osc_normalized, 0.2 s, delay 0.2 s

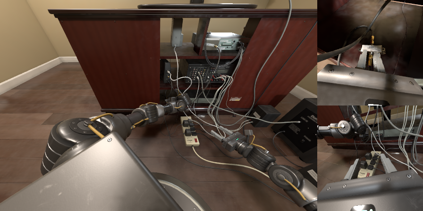R 614 73 97, 32 92 -24, 94 -33 0, 60. L 703 505 27, 20 78 -60, 88 -41 -24, 20. Head 45 41. Camera 110 59 616, 53 53 -66, 70 -71 0

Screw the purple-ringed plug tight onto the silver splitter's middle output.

[0.000, 0.000, 0.000, 0.000, 0.000, 0.000, -0.08, 0.020, -0.004, -0.008, 0.000, 0.000, 0.000, 0.77, 0.000, 0.000]
